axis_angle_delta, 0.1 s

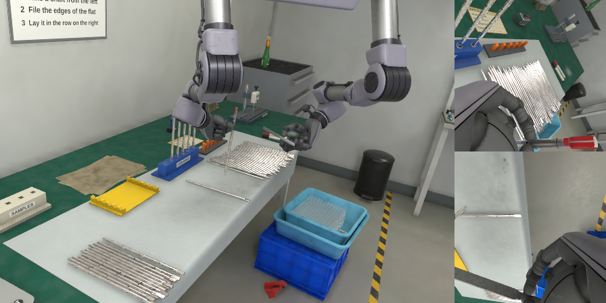R 118 -80 243, -22 98 2, -19 -2 -98, 0, tips 15 34 109, 21 52 110, 5 45 62, -12 43 55, -28 40 51. L 248 39 232, -7 -98 -19, -85 -3 52, 0, tips 13 -39 107, 21 -53 109, 5 -45 63, -12 -43 56, -28 -40 51. Base. Camera -938 417 646, 89 -27 -38, -24 -96 11

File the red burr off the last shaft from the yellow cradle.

right position: 0.0 0.0 0.0; thumb: 0.2 1.2 -0.6; index: -0.1 -1.1 -0.7; middle: 0.0 0.0 0.0; ring: 0.0 0.0 0.0; little: 0.0 0.0 0.0
left position: 1.0 -3.7 -0.1; rotation: -0.88 -0.47 -0.12 9.3; thumb: 0.7 -1.3 -0.6; index: -0.1 1.5 -1.1; middle: 0.0 0.0 0.0; ring: 0.0 0.1 0.1; little: 0.0 0.1 0.0
base: 0.0 0.0 0.0
